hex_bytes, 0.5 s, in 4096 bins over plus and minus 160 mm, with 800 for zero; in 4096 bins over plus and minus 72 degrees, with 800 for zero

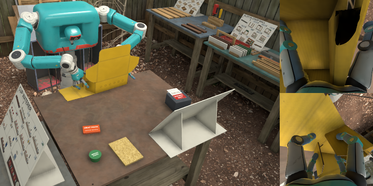R -275 900 1419, 41 86 30, 68 -51 53, 73, tips 0 -43 123, 42 0 123, 0 43 123, -42 0 123. L -56 932 1576, -1 100 -2, 18 2 98, 126, tips 0 96 107, 100 0 104, 0 -95 109, -105 0 99. Base. Camera 1706, 5 55 83, 100 -9 0

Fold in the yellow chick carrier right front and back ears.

7FE8F386E78F8008025B48007BF80085980080280083D8007A58007F3800800800800800800000800800800800800800800800800800800800800800800
